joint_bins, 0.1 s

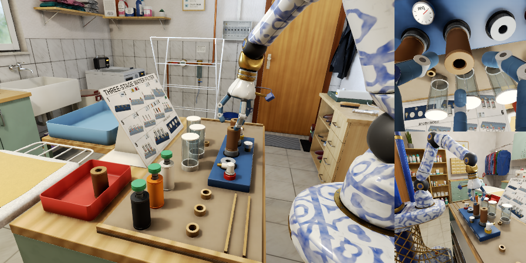R joints 3 21 -45 111 29 52 -115, 410 -257 160, 16 4 -99, 61 79 13, 62, tips 0 -38 146, 33 19 146, -34 20 147. Torso joints 558. Base. Camera 325 496 422, 26 -89 -37, -96 -28 2

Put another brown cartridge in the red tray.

128 132 128 131 134 123 123 110 128 128 128 128 128 128 128 128 128 128 128 128 128
